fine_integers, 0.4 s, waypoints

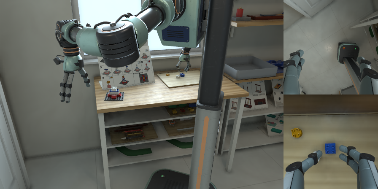R 185 -749 63, 11 -13 -99, -78 -63 0, 41, tips 0 -29 146, 12 28 146, -12 28 147. L 368 395 336, 0 0 -100, 0 -100 0, 126, tips 0 75 145, 12 -74 147, -12 -74 147. Base. Camera -182 1078 717, 34 -84 -43, -93 -37 -1
18516,-74892,6279,27668,-13159,2316,4074,0,-2941,14562,1151,2844,14647,-1152,2842,14652,36765,39466,33608,-31413,5,30,12610,0,7514,14544,1152,-7408,14653,-1151,-7408,14653,0,0,0

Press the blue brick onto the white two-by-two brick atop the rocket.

18670,-75100,5706,27541,-13222,2425,4058,0,-2941,14568,1151,2802,14648,-1151,2802,14652,36743,39498,33598,-31417,5,19,12610,0,7516,14544,1151,-7410,14652,-1151,-7410,14652,1,1,1
